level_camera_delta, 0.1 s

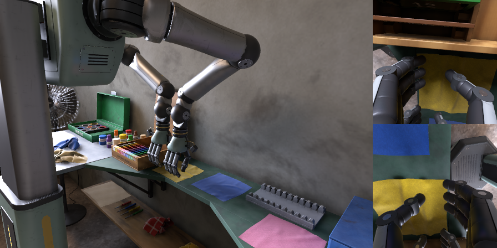R -22 414 894, -2 100 -1, -70 -2 -72, 30, tips 0 -25 144, 23 22 146, 0 22 146, -23 22 146. L -100 415 986, -3 100 -2, 71 4 70, 32, tips 0 27 145, 23 -23 146, 0 -23 147, -23 -23 146. Base. Camera 454, 1 24 97, 100 -2 0

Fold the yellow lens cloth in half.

R509500509500500500497t500505499i500498500m500498500r500498500 L507501507500500500496t500499500i500500501m500499500r500499500 B500500500
